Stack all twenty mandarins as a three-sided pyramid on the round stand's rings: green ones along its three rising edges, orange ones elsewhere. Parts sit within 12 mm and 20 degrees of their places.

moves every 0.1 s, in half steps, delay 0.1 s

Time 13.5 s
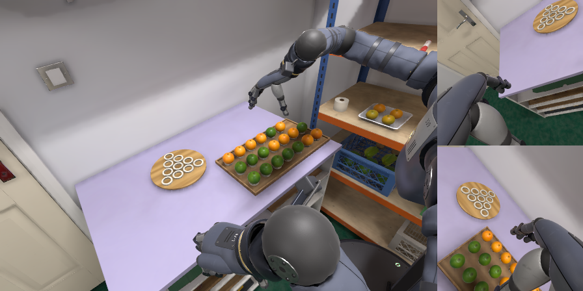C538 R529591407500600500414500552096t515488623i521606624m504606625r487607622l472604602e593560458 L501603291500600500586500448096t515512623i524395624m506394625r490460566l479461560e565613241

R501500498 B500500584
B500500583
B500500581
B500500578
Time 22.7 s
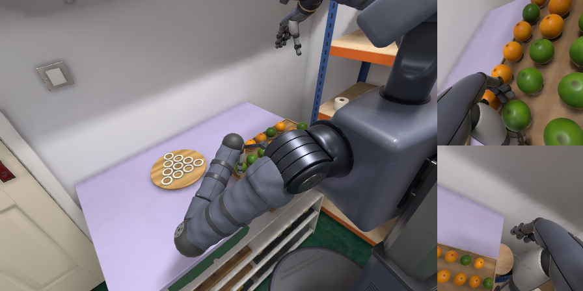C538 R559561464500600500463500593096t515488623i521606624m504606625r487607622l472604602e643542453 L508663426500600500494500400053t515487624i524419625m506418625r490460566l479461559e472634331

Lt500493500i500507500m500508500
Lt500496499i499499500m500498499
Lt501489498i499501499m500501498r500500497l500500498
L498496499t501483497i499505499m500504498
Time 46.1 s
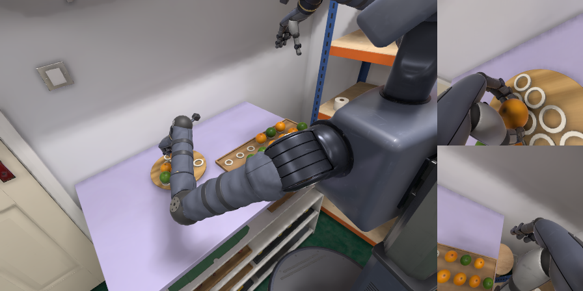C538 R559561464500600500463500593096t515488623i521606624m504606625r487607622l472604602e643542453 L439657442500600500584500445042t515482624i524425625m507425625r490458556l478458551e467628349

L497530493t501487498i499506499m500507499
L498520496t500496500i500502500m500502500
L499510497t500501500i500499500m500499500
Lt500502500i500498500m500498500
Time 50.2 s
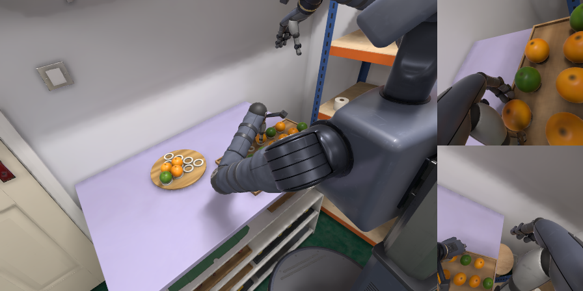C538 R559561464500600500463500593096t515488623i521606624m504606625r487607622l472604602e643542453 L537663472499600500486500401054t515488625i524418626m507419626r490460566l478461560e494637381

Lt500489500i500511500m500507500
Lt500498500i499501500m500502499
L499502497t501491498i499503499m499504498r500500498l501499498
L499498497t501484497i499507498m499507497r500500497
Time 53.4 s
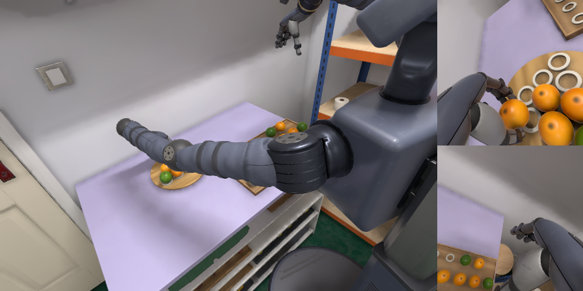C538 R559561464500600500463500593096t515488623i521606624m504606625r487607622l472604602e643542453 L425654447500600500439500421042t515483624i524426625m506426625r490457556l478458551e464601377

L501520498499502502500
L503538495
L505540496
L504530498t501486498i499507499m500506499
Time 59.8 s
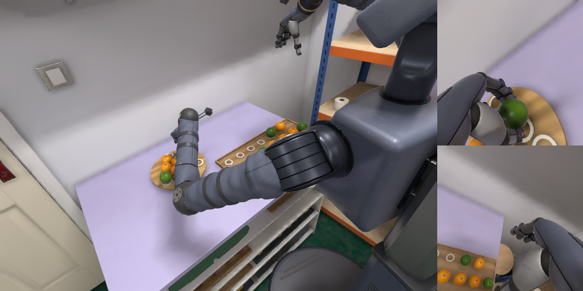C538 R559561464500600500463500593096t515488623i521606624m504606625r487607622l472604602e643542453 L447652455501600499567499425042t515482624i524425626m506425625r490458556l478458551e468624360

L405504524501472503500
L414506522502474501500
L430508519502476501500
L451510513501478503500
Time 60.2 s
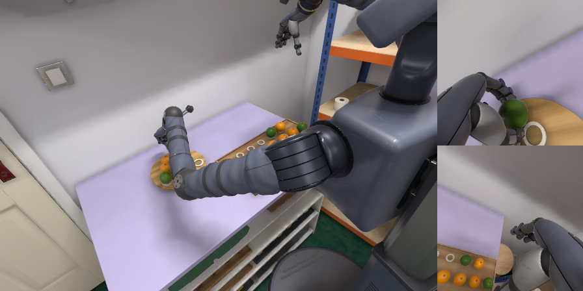C538 R559561464500600500463500593096t515488623i521606624m504606625r487607622l472604602e643542453 L428653460501600499580499440042t515482624i524425626m506425625r490458556l478458551e469620369

L473508509501486503500
hold
hold
hold
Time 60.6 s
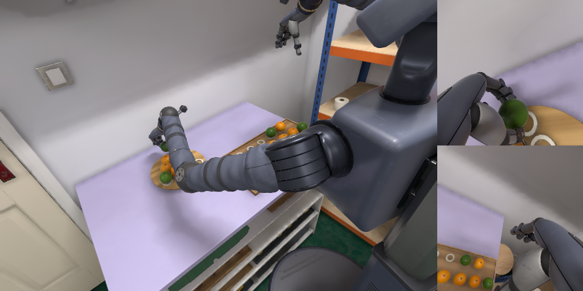C538 R559561464500600500463500593096t515488623i521606624m504606625r487607622l472604602e643542453 L425655461500600500583499445042t515482624i524425626m506425625r490458556l478458551e470619372

L501520496
L501538491502498501500
L502540489
L502528494t501487498i499506499m500507498r500499500
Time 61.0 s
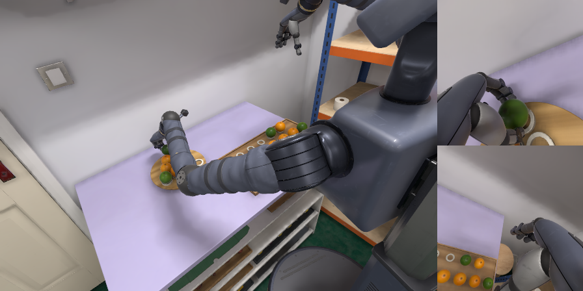C538 R559561464500600500463500593096t515488623i521606624m504606625r487607622l472604602e643542453 L425661460500600500584500446042t515482624i524425626m506425625r490458556l478458551e470622370

L501516496t500496500i500502500m500503500
L501510498t500501500i500499500m500499500r500501500
Lt500502500i500498500m500498500r500501500
Lt500503500i500497500m500497500
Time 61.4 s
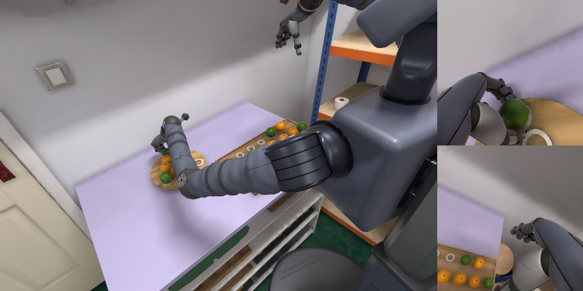C538 R559561464500600500463500593096t515488623i521606624m504606625r487607622l472604602e643542453 L425663459500600500584500446046t515484624i524424626m506423626r490458556l478458551e471623369

L500496500t500503500i500496500m500496500
L500490500t500504500i500494500m500494500r500500503l501501504
L503476499i500496500m500496500r500501503l500501503
L507464500i500497500m500497500r500501507l501502506
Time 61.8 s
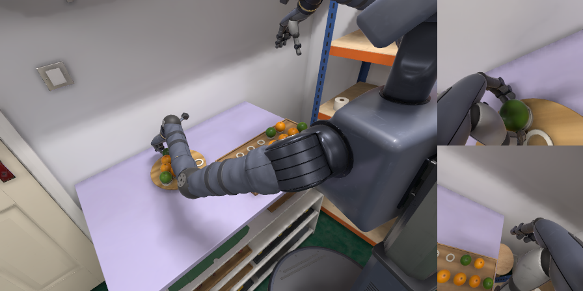C538 R559561464500600500463500593096t515488623i521606624m504606625r487607622l472604602e643542453 L425661459500600500584500446055t515488624i524418626m506418626r490459558l478459553e470622369

L529454500498506499500t500503500i500497500m500497500l500501503
L555450503498512499500l500500503
L583456504500518500500r500500502l500500502e497504486
L599466505500520500500r500500502e500508486
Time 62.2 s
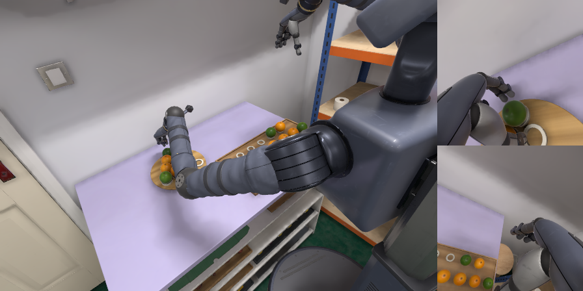C538 R559561464500600500463500593096t515488623i521606624m504606625r487607622l472604602e643542453 L433652460500600500581500441060t515491624i524416626m506415626r490459563l478460557e469622368

L607478505500520500500r500500502
L608484506498520499500l501500501
L610488507498522499500
L610488507498522499500l500500501
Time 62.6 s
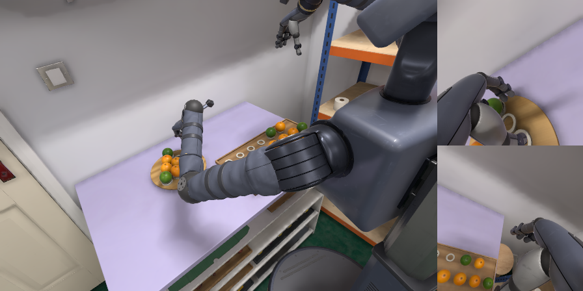C538 R559561464500600500463500593096t515488623i521606624m504606625r487607622l472604602e643542453 L458647461499600500569501428061t515491624i524415626m507415626r490459566l479461559e471625367

L611492506499522497500
L609494505499520497500
L611496506498520499500e520512520
L610496507500520500500
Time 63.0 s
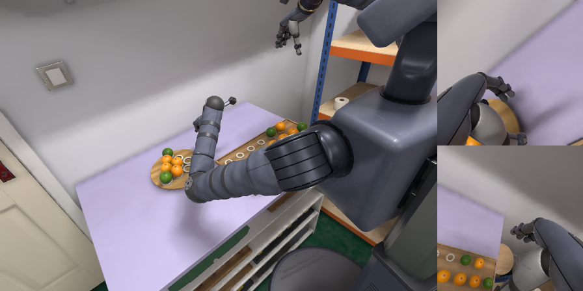C538 R559561464500600500463500593096t515488623i521606624m504606625r487607622l472604602e643542453 L482646462500600500557500418061t515491624i524415626m507415626r490459566l478461559e476628370

L610498507500522500500
L609500505500522500500
L608500506500520500500
L610502507498520499500
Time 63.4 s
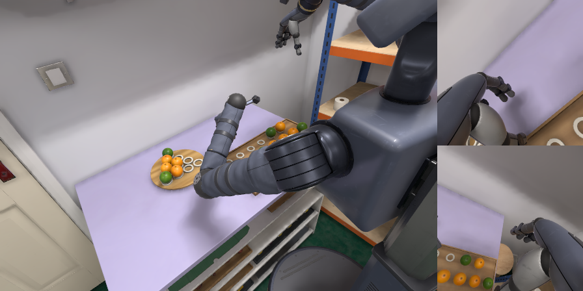C538 R559561464500600500463500593096t515488623i521606624m504606625r487607622l472604602e643542453 L506645464499600500544501410061t515491624i524415626m507415626r490459566l478461559e483632376

L610504507499522497500
L609504505501522498500
L609506505500520500500e543506533
L609508505500520500500e546502535
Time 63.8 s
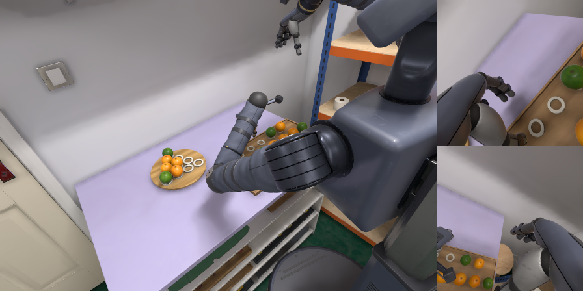C538 R559561464500600500463500593096t515488623i521606624m504606625r487607622l472604602e643542453 L526646465500600500531500405061t515491624i524415626m506415626r490459566l478461559e490634382

L608512506500520500500e545502534
L608514506500522500500e534490536
L599516505500522500500e531488532
L588518505501520498500e534496525
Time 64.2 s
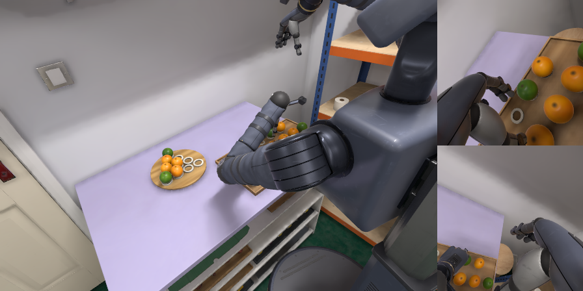C538 R559561464500600500463500593096t515488623i521606624m504606625r487607622l472604602e643542453 L552649466499600500514500401061t515491624i524415626m506415626r490459566l478461559e501632391

L567524503499518497500
L544522502501516498500
L521514501
L506506499500502500500
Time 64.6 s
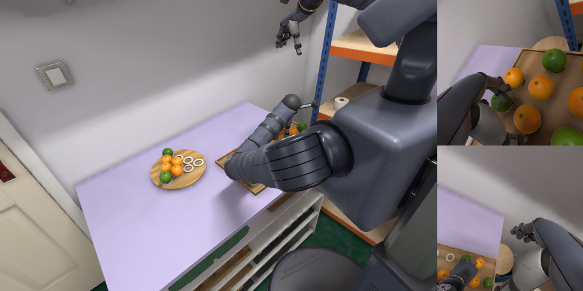C538 R559561464500600500463500593096t515488623i521606624m504606625r487607622l472604602e643542453 L562654467500600500504500400061t515491624i524415626m506415626r490459566l478461559e505633393

hold
hold
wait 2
L500520500t500499500i500501500m500501500
L501540498t500498500i500502500m500502500
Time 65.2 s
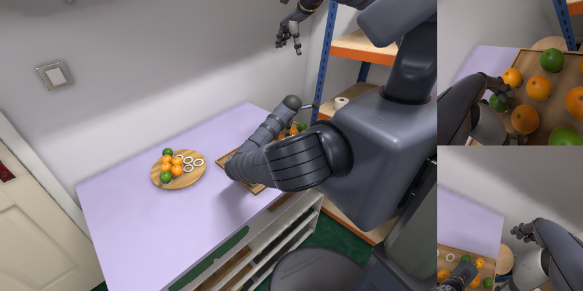C538 R559561464500600500463500593096t515488623i521606624m504606625r487607622l472604602e643542453 L562654467500600500504500400061t515491624i524415626m506415626r490459566l478461559e505634392

L499546497t501495500m500503499
L498538499t500497500i500502500m500504500
L500526500t500490500i500510500m500511500
L500514500t500489500i500512500m500512500
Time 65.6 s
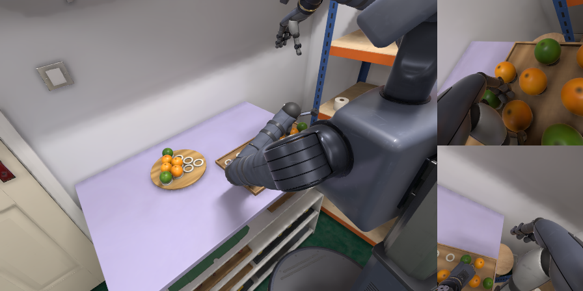C538 R559561464500600500463500593096t515488623i521606624m504606625r487607622l472604602e643542453 L562663466500600500504500400054t515487624i524418626m506419625r490459566l478461559e505637389

Lt500489500i500512500m500507500
Lt501496499i499498499m500501499
L501502498t501489498i499500499m500503498r500500497l501500498
L501496498t502483497i499504498m500507497
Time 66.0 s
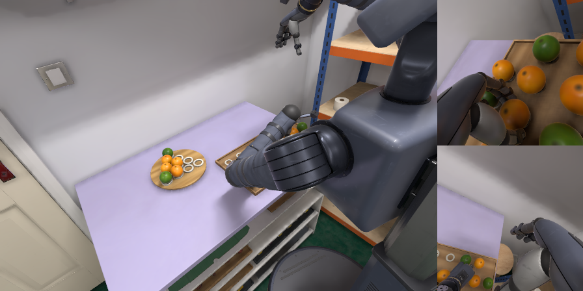C538 R559561464500600500463500593096t515488623i521606624m504606625r487607622l472604602e643542453 L562664466500600500504500400046t515484625i524424626m507424626r490459566l478461559e505637389

L500480500t501484498l501499497
L496462499501502498500t501483497i499509499m499511498r500500497
L480444494i499509499l500500498
L457434489r500500497l500500498
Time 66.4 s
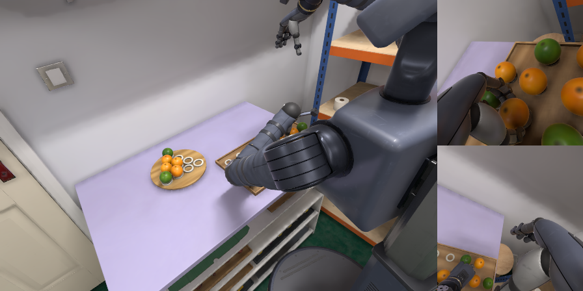C538 R559561464500600500463500593096t515488623i521606624m504606625r487607622l472604602e643542453 L562659466500600500503500400043t515482624i524424625m506424625r490459562l479460556e504635390

L429440480r500500497l500500498
L407452475498502499500e428478472
L396466473497504501500t500483497r500499497l500499498e420478457
L393476470e424482448
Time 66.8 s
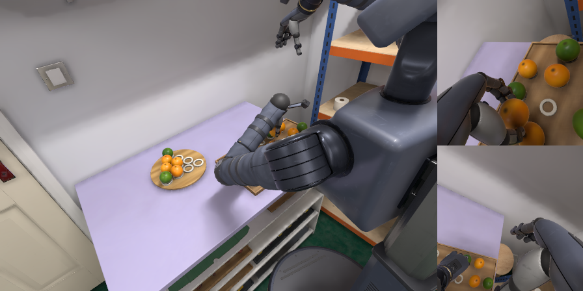C538 R559561464500600500463500593096t515488623i521606624m504606625r487607622l472604602e643542453 L548648462501600500502500400042t516482624i524424625m506424625r491460559l479460554e494632387

L394484469500502500500e428484438
L393488470500502500500r499499499l500499498
L393492470500502500500
L391496469500502500500
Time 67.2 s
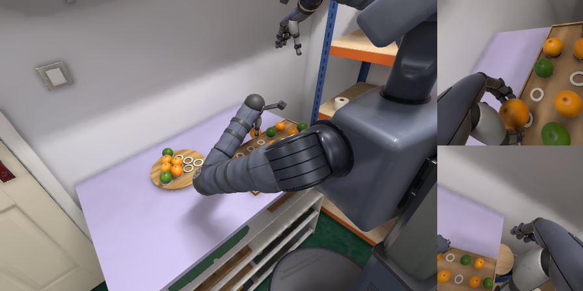C538 R559561464500600500463500593096t515488623i521606624m504606625r487607622l472604602e643542453 L523644455500600500500500400042t515482624i524425625m506424625r490458557l478458552e475627371

L391498469500502500500t500483497r500499499
L391500469500502500500
L391504469
L391508469499502502500
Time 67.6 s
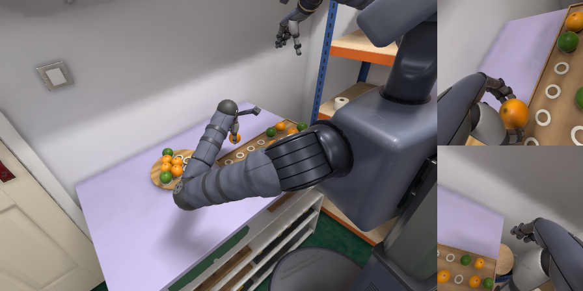C538 R559561464500600500463500593096t515488623i521606624m504606625r487607622l472604602e643542453 L499644449500600500499500400042t515482624i524425625m506424625r490457556l478458551e465622354

L393510470
L393512470500502500500
L393516470
L394518471500502500500
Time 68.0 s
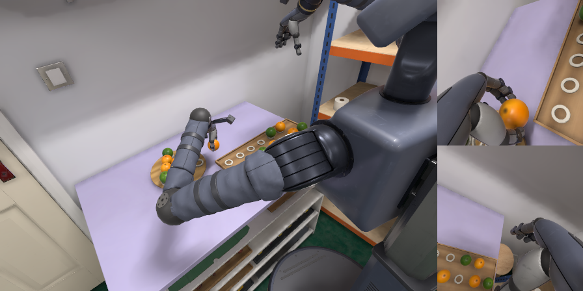C538 R559561464500600500463500593096t515488623i521606624m504606625r487607622l472604602e643542453 L476646442500600500497500400042t515482624i524425625m506424625r490457556l478458551e459616341

L403522473
L414526475500502500500
L435528482500502500500
L457526489
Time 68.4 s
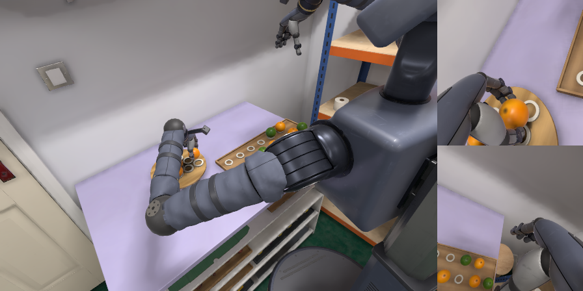C538 R559561464500600500463500593096t515488623i521606624m504606625r487607622l472604602e643542453 L456651437500600500495500400042t515482624i524425625m506424625r490457556l478458551e458612334

L480516494
hold
hold
hold
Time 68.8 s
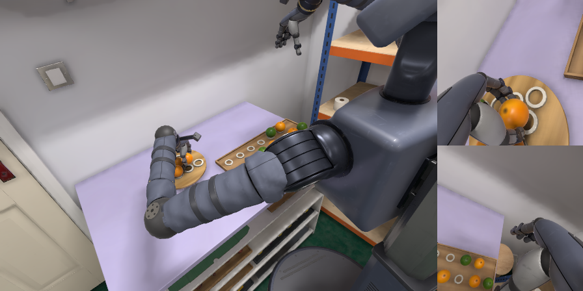C538 R559561464500600500463500593096t515488623i521606624m504606625r487607622l472604602e643542453 L452654436500600500495500400042t515482624i524425625m506424625r490457556l478458551e458612333

L502500501
L500504500500502500500
L498520499
L495534497
L495538497
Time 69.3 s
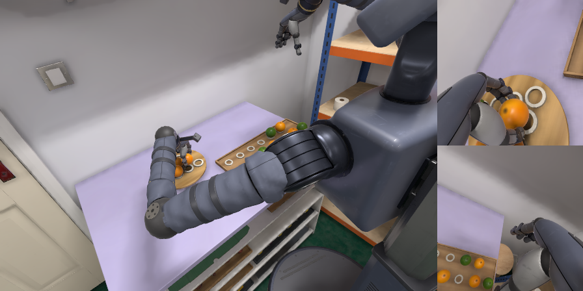C538 R559561464500600500463500593096t515488623i521606624m504606625r487607622l472604602e643542453 L452656436500600500494500400042t515482624i524425625m506424625r490457556l478458551e458613333

L494532498t499487498i500505499m501507498
L496518499t500496500i500502500m500503500
L498508499t500501500i500499500m500499500
Lt501502500i500498500m499498500
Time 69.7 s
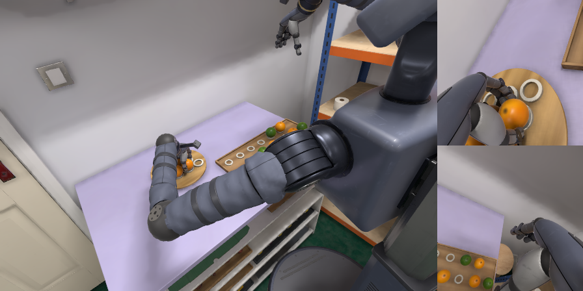C538 R559561464500600500463500593096t515488623i521606624m504606625r487607622l472604602e643542453 L451663435501600500494500400043t514483624i524425625m506424626r490457556l478458551e459615333

Lt500502500i500496500m500497500
L500498500t500503500i500496500m500496500
L500492500t500504500i500496500m500496500r500500503l500502504
L502478501r500501504l500501503
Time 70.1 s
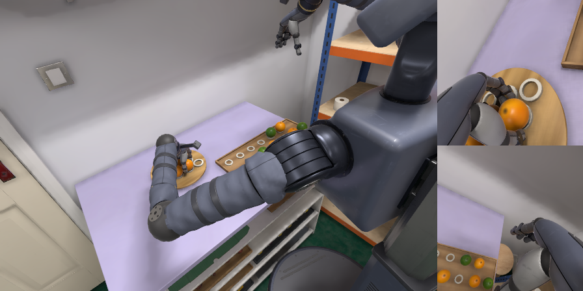C538 R559561464500600500463500593096t515488623i521606624m504606625r487607622l472604602e643542453 L451662435500600500494500400053t514487625i524420625m506419626r490457556l478459551e459615333

L509466501t501501500m500499500r500502507l501502506
L534464506r500501504l500500503
L561468513t500503500i500497500m501497500r500499504l500500503
L586476518t500503500r500500502l500500502
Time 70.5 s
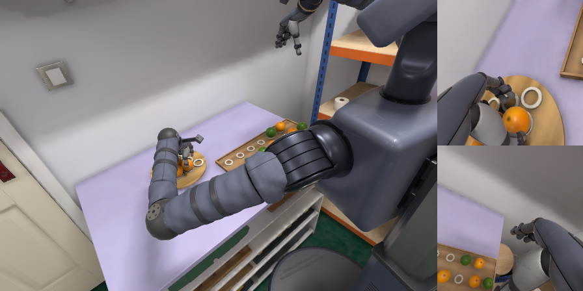C538 R559561464500600500463500593096t515488623i521606624m504606625r487607622l472604602e643542453 L457655437500600500494500400056t515489625i524418625m506418626r490459563l478460557e459614334

L597480520r500500502
L601484521
L603488522r500501501l501500501
L603492522500502500500r500501501
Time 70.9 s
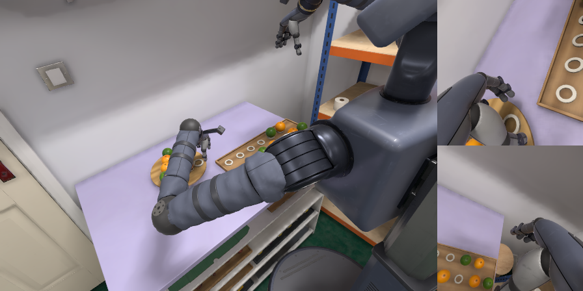C538 R559561464500600500463500593096t515488623i521606624m504606625r487607622l472604602e643542453 L479652441500600500494500400060t515491625i524416625m507415626r490459565l478460558e461618340

L603494522
L604494520r500500501l500501501
L604494520r500500501
L603498522
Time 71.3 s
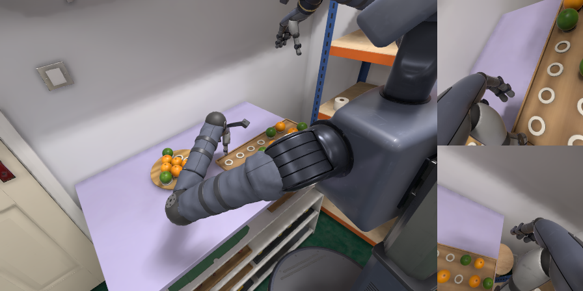C538 R559561464500600500463500593096t515488623i521606624m504606625r487607622l472604602e643542453 L501651446500600500494500400061t515491625i524416625m507415626r490460566l479461560e467626352

L603498522
L604500520
L604500520e547522567
L601502521
